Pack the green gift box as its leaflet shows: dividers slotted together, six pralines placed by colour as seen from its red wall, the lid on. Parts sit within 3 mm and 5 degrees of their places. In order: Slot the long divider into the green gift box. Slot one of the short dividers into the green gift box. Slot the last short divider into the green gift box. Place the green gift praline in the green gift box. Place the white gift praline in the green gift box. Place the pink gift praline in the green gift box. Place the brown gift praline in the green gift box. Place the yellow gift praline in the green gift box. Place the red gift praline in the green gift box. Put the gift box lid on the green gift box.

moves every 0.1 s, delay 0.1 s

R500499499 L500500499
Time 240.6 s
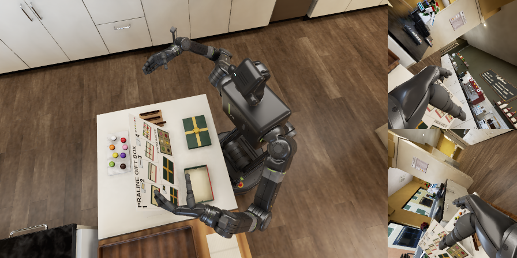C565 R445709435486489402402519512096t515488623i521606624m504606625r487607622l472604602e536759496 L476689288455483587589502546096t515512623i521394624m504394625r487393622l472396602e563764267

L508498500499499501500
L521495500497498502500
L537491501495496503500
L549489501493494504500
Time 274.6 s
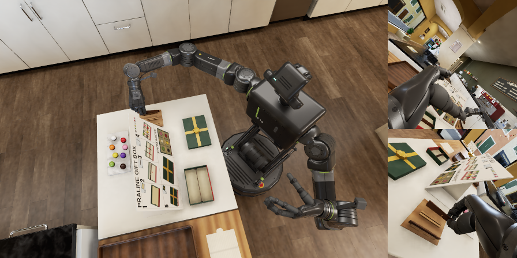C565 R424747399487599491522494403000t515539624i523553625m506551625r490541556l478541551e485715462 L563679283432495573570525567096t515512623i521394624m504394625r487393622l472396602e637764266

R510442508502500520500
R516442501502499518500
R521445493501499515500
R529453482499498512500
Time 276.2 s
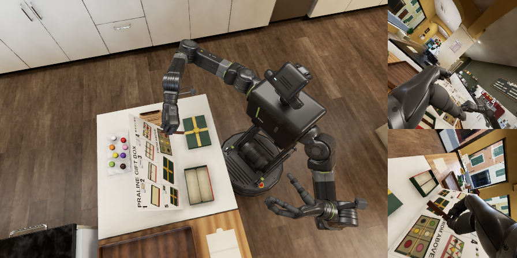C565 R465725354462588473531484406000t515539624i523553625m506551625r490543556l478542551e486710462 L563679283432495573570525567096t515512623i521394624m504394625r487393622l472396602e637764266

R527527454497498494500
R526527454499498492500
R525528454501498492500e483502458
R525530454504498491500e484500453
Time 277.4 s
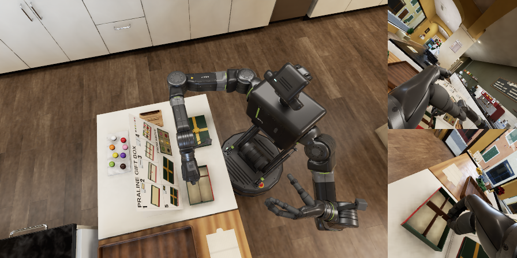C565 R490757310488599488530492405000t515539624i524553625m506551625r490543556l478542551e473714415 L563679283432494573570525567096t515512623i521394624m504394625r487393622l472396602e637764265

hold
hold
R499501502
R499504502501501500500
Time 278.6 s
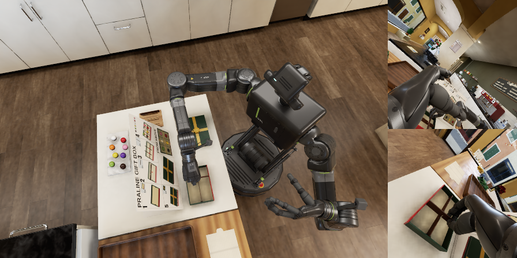C565 R491762310488599489529493405000t515539624i524553625m506551625r490543556l478542551e473715415 L563679283432494573570525567096t515512623i521394624m504394625r487393622l472396602e637764265

R499503501500500496500
R499504501501500495500
R499507501501500495500
R499510501501500496500
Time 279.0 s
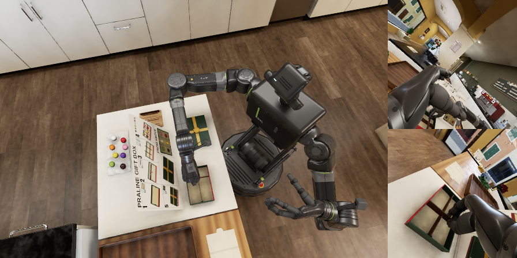C565 R490764310493599490529492405000t515539624i524553625m506551625r490543556l478542551e473717415 L563679283432494573570525567096t515512623i521394624m504394625r487393622l472396602e637764265

R499511501500500497500
R499510501500500497500
R499507501
R500504501
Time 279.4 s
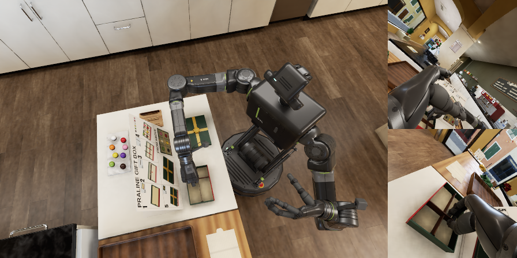C565 R490768310498600491529492405000t515539624i524553625m506551625r490543556l478542551e473720415 L563679283432494573570525567096t515512623i521394624m504394625r487393622l472396602e637764265

R500501501
hold
hold
Rt500504499i500499500m500497499
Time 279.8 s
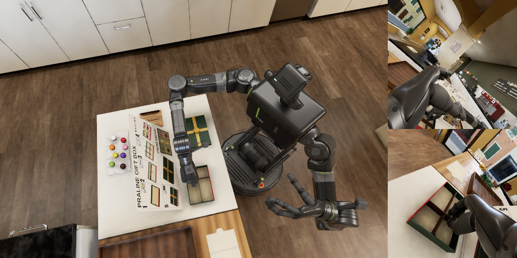C565 R490768310498600490529491405000t515539623i524553625m506551625r490543556l478542551e473721415 L564679283432494573570525567096t515512623i521394624m504394625r487393622l472396602e637764265

Rt500499500i500499500m500499500
Ri500501500m500501500
Rt500498500i500502500m500502500
Rt500498500i500503500m500503500
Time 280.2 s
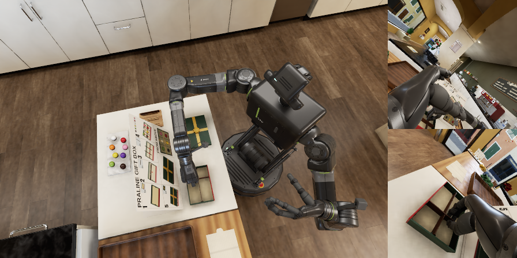C565 R490769310498600491529491405000t515537624i524554626m506552625r490543556l478542551e473721415 L563679283432494573570525567096t515512623i521394624m504394625r487393622l472396602e637764265

Rt500497500i500503500m500503500
Rt500494500i500507500m500509500r500499504l500498503
Rt500496501l500499503
Rr500498507l501498505
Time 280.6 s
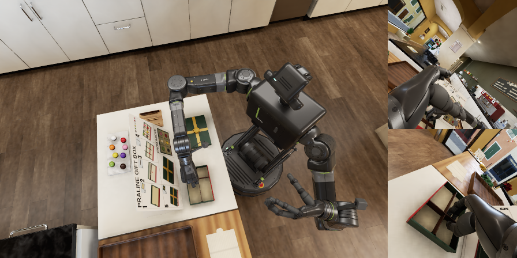C565 R490769310498600491529492405011t515533624i524559626m506558625r490542558l478541552e473721415 L563679283432494573570525567096t515512623i521394624m504394625r487393622l472396602e637764265

Rl501499503
R500495501r500500503
R500488501r500500502l500500502
R499479503499500501500r500500502
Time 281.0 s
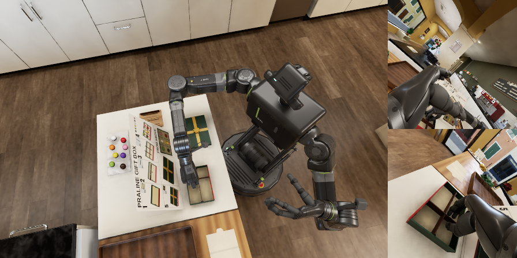C565 R490768310498600491529492405016t515532625i524562626m506562625r490541563l479540556e473721415 L563679283432494573570525567096t515512623i521394624m504394625r487393622l472396602e637764265

R498471507498500502500l500500502e500485508
R493466518495500504500r500500502l500500502
R486464532491501508500r500499501
R480466545488501511500
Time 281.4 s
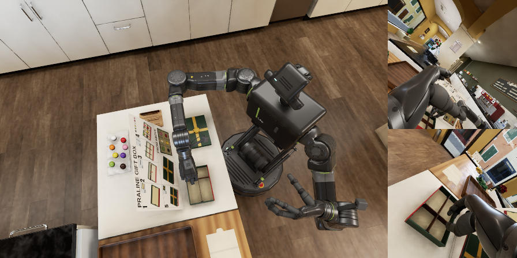C565 R488757314494599486529488405016t515532625i524562626m506562625r490541565l478540559e473716418 L564679283432494573570525567096t515512623i521394624m504394625r487393622l472396602e637764266

R477467551488501513500l501499501
R476468552491501513500
R476470550494502513500e517493555
R475470550496502512500e520492552
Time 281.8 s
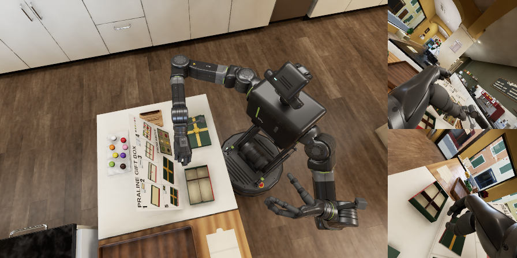C565 R478745332478594472530480407016t515532625i524562626m506562625r490540566l479539560e476714441 L563679283432495573570525567096t515512623i521394624m504394625r487393622l472396602e637764266

R475472550498502511500
R474472550501502509500
R472472550503503507500
R472473548505503505500
